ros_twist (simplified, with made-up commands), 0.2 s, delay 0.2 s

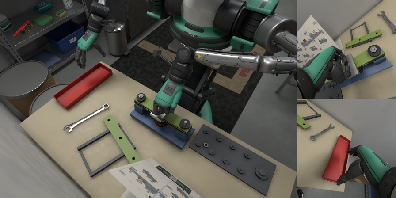R 404 -340 956, 0 1 -100, 98 -19 -1, 96, tips 15 -12 123, 21 106 124, 4 106 125, -13 107 122, -28 104 102. L 444 79 958, -1 -1 -100, -100 -2 1, 5, tips 18 -33 106, 19 -60 109, 7 -45 63, -10 -42 56, -22 -42 51. Base. Camera 772 282 1542, -46 -38 -80, -60 80 -3

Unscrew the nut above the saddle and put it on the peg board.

right_twist: {linear: {x: 0.000, y: 0.000, z: 0.000}, angular: {x: 0.00, y: 0.00, z: 0.00}}
right_gripper: {position: 0.096}
right_thumb: {thumb_x: 0.000, thumb_y: 0.000, thumb_z: 0.000}
right_index: {index_x: 0.000, index_y: 0.000, index_z: 0.000}
right_middle: {middle_x: 0.000, middle_y: 0.000, middle_z: 0.000}
right_ring: {ring_x: 0.000, ring_y: 0.000, ring_z: 0.000}
right_little: {little_x: 0.000, little_y: 0.000, little_z: 0.000}
left_twist: {linear: {x: -0.007, y: 0.001, z: 0.001}, angular: {x: 0.03, y: 0.00, z: 2.00}}
left_gripper: {position: 0.000}
left_thumb: {thumb_x: 0.000, thumb_y: 0.000, thumb_z: 0.000}
left_index: {index_x: 0.000, index_y: 0.000, index_z: 0.000}
left_middle: {middle_x: 0.000, middle_y: 0.000, middle_z: 0.000}
left_ring: {ring_x: 0.000, ring_y: 0.000, ring_z: 0.000}
left_little: {little_x: 0.000, little_y: 0.000, little_z: 0.000}
cmd_vel: {linear: {x: 0.000, y: 0.000}, angular: {z: 0.00}}
